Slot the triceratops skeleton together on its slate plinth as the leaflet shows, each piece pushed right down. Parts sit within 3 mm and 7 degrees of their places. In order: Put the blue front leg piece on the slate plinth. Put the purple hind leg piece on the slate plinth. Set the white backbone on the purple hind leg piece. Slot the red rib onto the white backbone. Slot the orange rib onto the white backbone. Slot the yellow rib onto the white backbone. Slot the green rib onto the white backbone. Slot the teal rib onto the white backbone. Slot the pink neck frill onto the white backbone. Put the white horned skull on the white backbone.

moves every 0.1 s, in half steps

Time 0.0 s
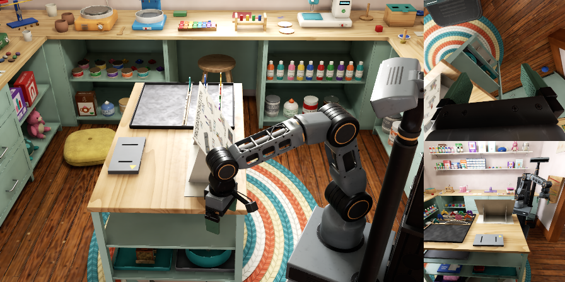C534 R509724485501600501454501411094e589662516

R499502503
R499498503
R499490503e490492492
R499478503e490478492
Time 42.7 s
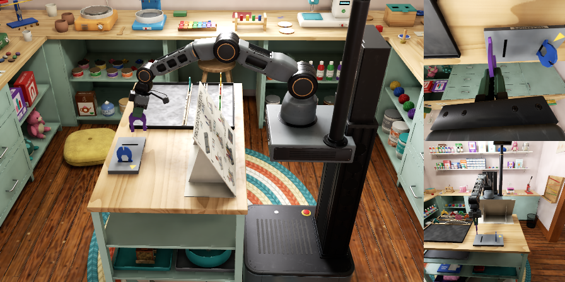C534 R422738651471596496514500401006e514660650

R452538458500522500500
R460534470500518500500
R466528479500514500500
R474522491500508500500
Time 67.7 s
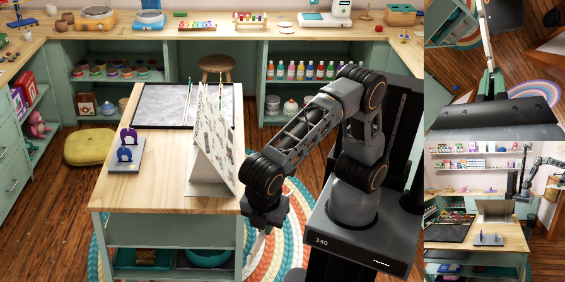C534 R531684438514596525587500451006e584617485

B552494415
B552494414
B552494416
B553495418
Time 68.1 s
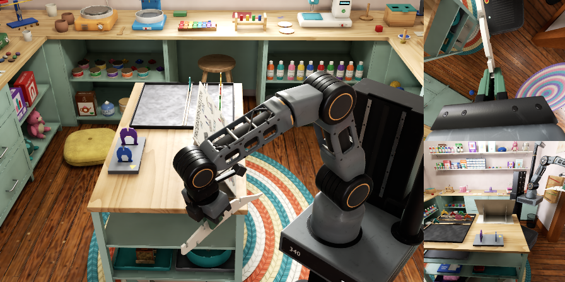C534 R501684443520596520571500430006e564617475

B552495418
B551495418
B549495420
B547495424
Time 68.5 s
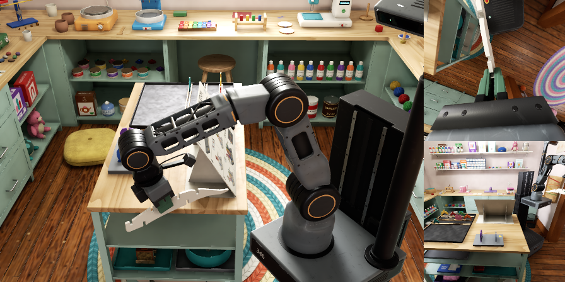C534 R474685456525596515554499416006e542617470

R514496481 B545495428
B544496431
B542496435
B539496438
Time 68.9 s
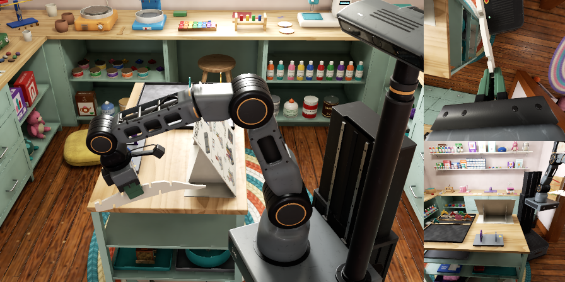C534 R453684469527596509532500405006e524617469

B536497442
B533497450
B529497456
B525498463
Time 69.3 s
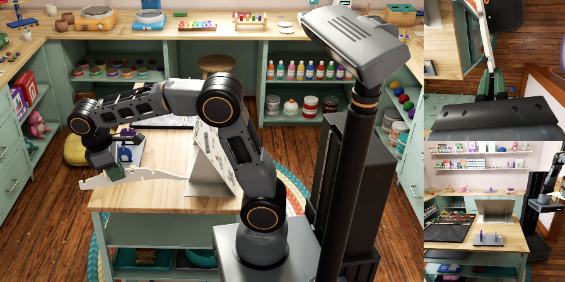C534 R440684486528596504515500401006e508617474

R502502499500498500500 B522498471
R498502501 B519499477
B515499481
B511499487
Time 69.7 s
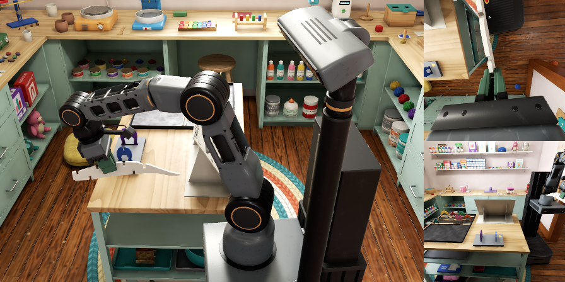C534 R433684493529596502508500400006e500617477

R500502500 B507499491
B503499496
B506499496
B516499492
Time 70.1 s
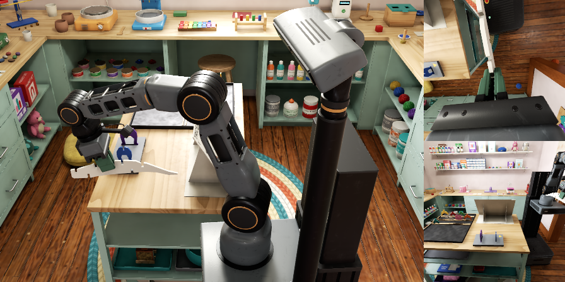C534 R432684496528596502506500400006e497617477

B529499489
B540499492
B549499491
B557499488
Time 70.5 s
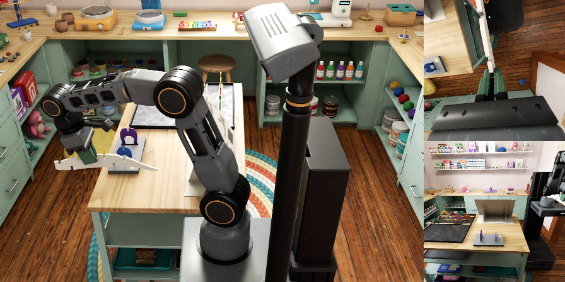C534 R415684502528596500500500400006e480618479

B562500486
B565500484
B563500482
B561500481
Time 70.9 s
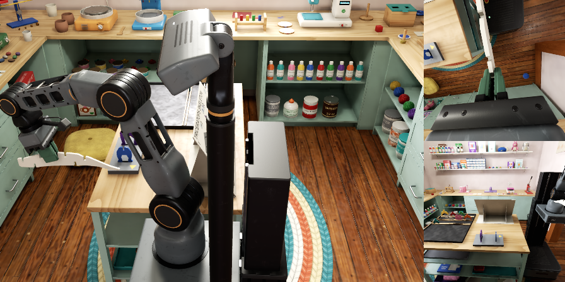C534 R388685507529596499494500400006e454618482

B554501484
B546501486
B536501488
B524501491
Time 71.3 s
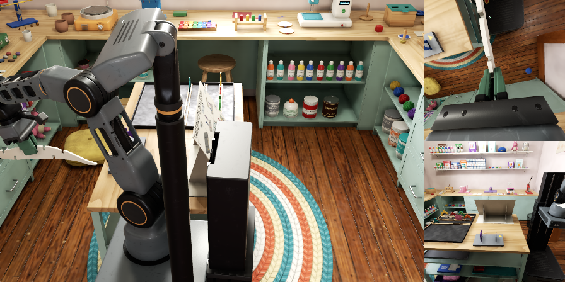C534 R372685515529596497489500401006e435617486

B511501496
hold
hold
hold
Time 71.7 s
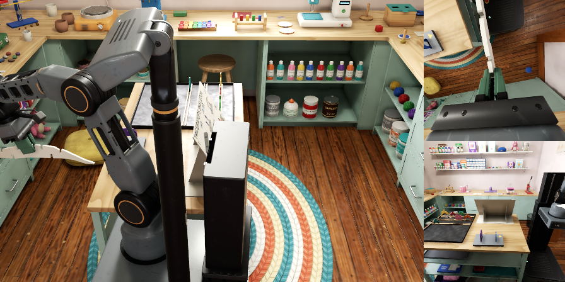C534 R371684515528596497489500401006e433617487

hold
hold
hold
hold
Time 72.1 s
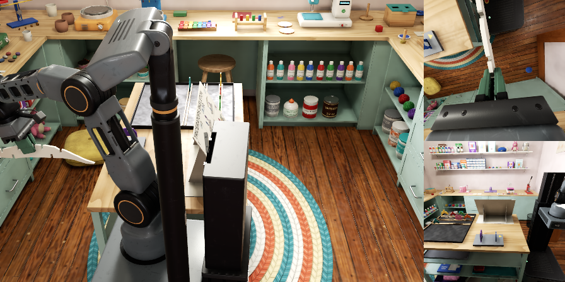C534 R371684515529596497489500401006e433617487

hold
R503504508500498500500 B500500500
R506508515500494500500
R508512526500490500500
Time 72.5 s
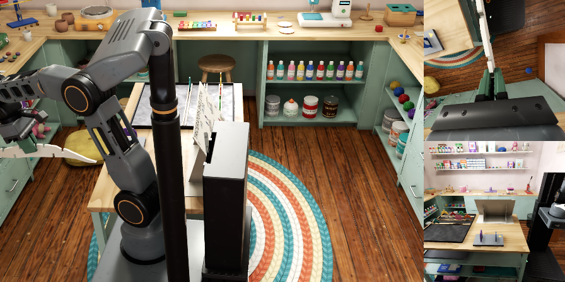C534 R372685517528596497492500400006e433617487

R512516535500488500500
R516520545500482500500
R520524557500478500500
R523530569500472500500
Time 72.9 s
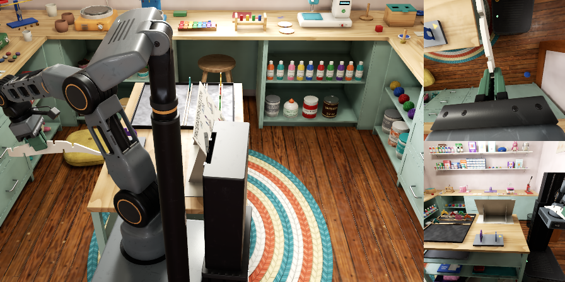C534 R376689525528596501503500400006e433618489

R526534577500468500500
R531536583502466499500
R534538591502462499500
R535540593502462499500
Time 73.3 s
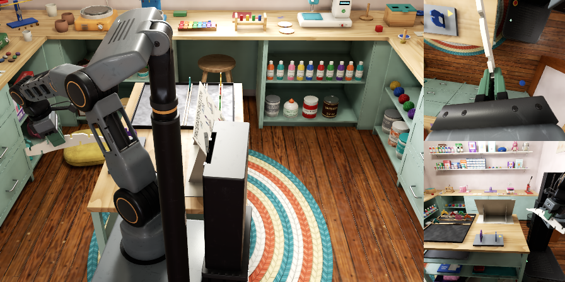C534 R382696543528596508529499404006e432619495

R532540592502462499500
R532540592500460500500
R532540592501460502500
R533540594503462501500
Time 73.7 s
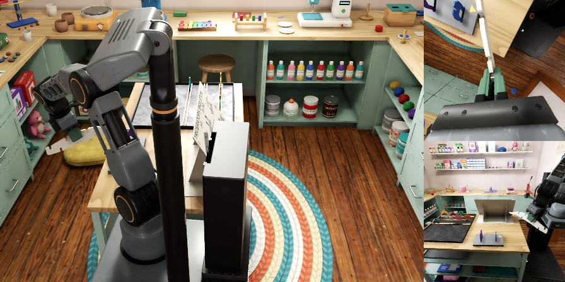C534 R389704562524596515555499416006e432622503

R533540594502462499500
R530540593500462500500
R531540595500460500500
R533540594503460501500
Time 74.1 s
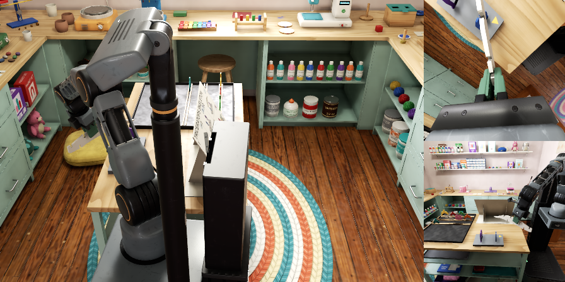C534 R397712581519596521576499435006e432628513

R532540592503462501500
R530540593502462499500
R531540595500460500500
R530540593500462500500
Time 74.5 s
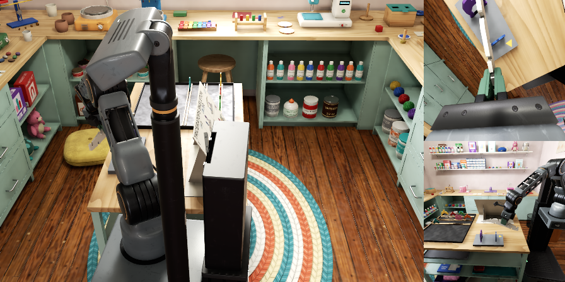C534 R405722602511596526593499463006e433635524

R532538592503462501500
R527538586503464501500
R526536579500468500500
R520534568500474500500
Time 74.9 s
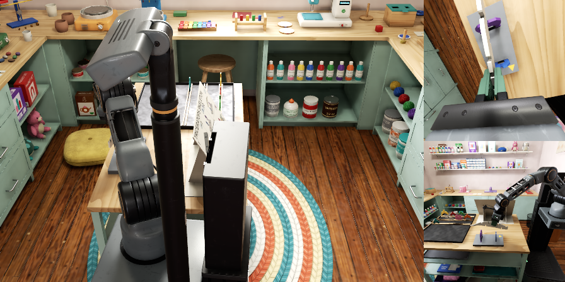C534 R411729619505596528599499487006e436646535

R518532561503478501500
R513526547503482501500
R509522538500486500500
R507518527500492500500
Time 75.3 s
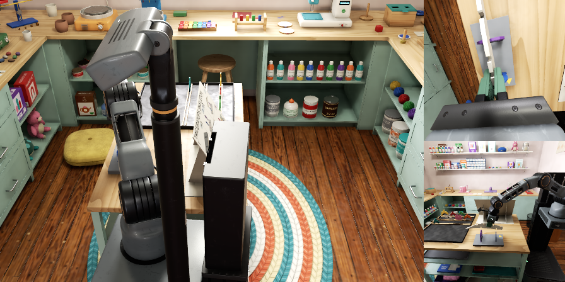C534 R414735627501596528600499499006e437655542

R502516518500496500500
R500510510
R498506508
hold
